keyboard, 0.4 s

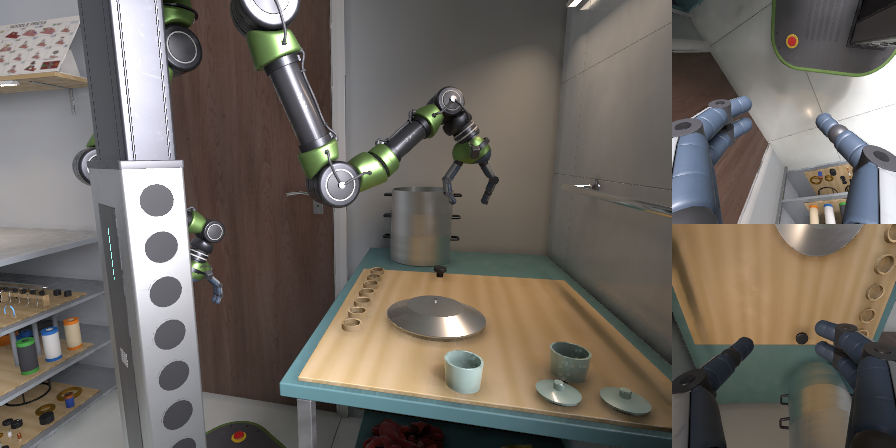R 333 106 939, -1 100 1, -99 -2 14, 61, tips 0 -40 145, 12 38 147, -12 39 146. L -425 451 1120, 10 99 10, -71 15 -69, 64, tips 0 41 145, 12 -40 146, -12 -40 146. Base. Camera 1163, 0 18 98, 100 1 0

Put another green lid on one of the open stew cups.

R> d17 f28 s114 e16
